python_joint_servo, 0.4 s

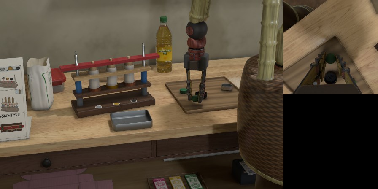R joints -12 24 46 99 1 11 -121, 458 96 52, -1 0 -100, 73 68 -1, 32. Torso joints 329. Camera -885 1020 742, 82 -42 -39, -46 -89 -3
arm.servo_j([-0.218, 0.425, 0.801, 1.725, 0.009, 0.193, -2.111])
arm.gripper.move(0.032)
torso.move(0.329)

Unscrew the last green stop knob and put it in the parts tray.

arm.servo_j([-0.216, 0.451, 0.806, 1.704, 0.010, 0.183, -2.113])
arm.gripper.move(0.022)
